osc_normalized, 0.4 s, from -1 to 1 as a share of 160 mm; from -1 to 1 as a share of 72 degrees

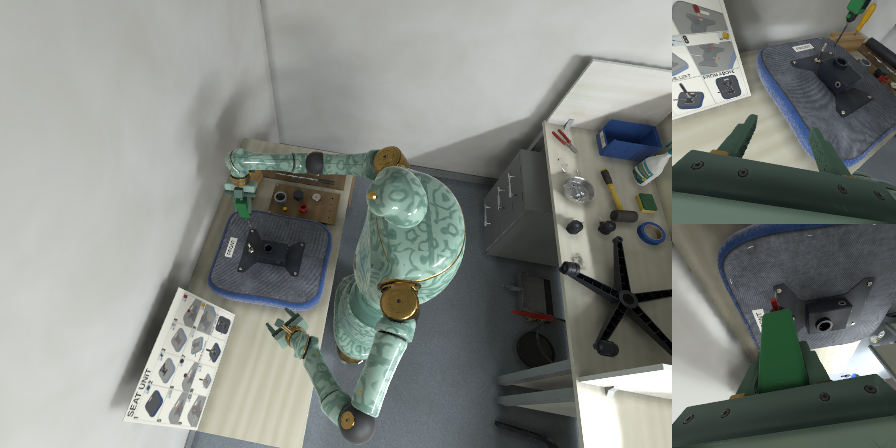R 587 -194 258, 4 43 -90, -100 8 0, 42. L 420 209 186, 52 -56 -64, -74 -67 -1, 72. Base. Camera 263 524 1517, -3 -47 -88, -100 -2 4

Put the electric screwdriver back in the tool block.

[0.129, -0.314, 0.001, 0.000, 0.002, -0.334, 0.40, 0.000, 0.000, 0.000, 0.000, 0.000, 0.000, -0.31, 0.000, 0.000, 0.000]
